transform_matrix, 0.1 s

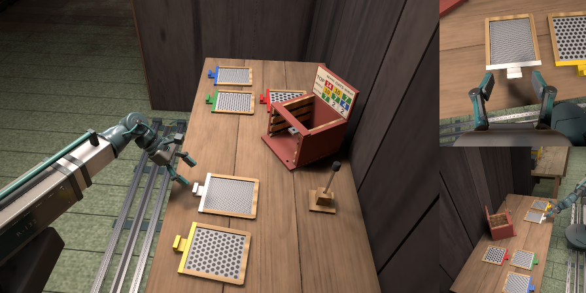R 445 478 88, 68 -8 -73, -12 -99 0, 70. Base. Camera 618 -175 868, -8 71 -70, 99 10 -1
matrix: 0.724 -0.120 0.679 0.445 -0.086 -0.993 -0.084 0.478 0.684 0.002 -0.729 0.088; gripper: 0.070
base: 0.000 0.000 0.000

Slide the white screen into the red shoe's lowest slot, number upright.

matrix: 0.711 -0.064 0.700 0.437 -0.045 -0.998 -0.045 0.472 0.702 0.000 -0.712 0.076
